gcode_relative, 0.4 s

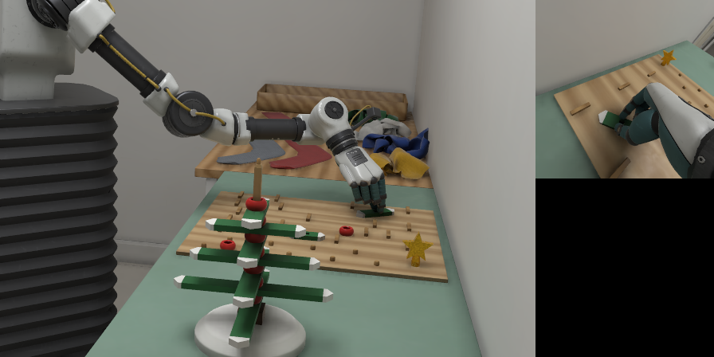R 591 -535 29, 33 -6 -94, -17 -99 0, 2, tips 16 33 124, 16 57 125, 7 44 67, -10 40 60, -21 40 54. Base. Camera -456 -1711 513, 52 81 -27, 85 -53 5

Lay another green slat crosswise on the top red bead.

G91 G1 X-0.7 Y-1.8 Z33.9 A0.0 B0.0 C0.0 S0.0
M100 (thumb) -1.1 -5.1 2.2
M100 (index) -0.8 4.6 3.0
M100 (middle) 0.1 1.2 -2.6
M100 (ring) 0.1 1.7 -2.4
M100 (little) -0.3 1.5 -2.5
